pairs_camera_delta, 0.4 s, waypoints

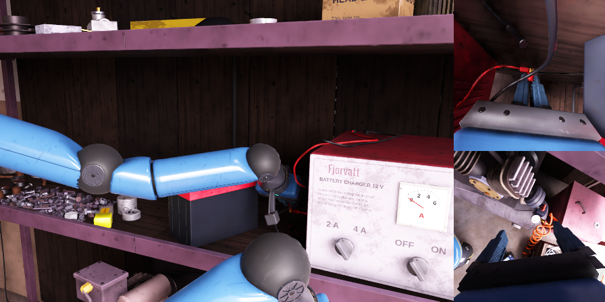R 117 300 568, 29 78 56, 95 -30 -7, 94. L 157 121 999, 39 44 81, -88 -10 47, 11. Camera 1216, 0 -98 -21

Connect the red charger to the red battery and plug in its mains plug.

R: position x=-1 y=+0 z=+0 | L: position x=-10 y=-86 z=-28 rotation rx=+0.1 ry=-0.1 rz=+0.0 grip=-11
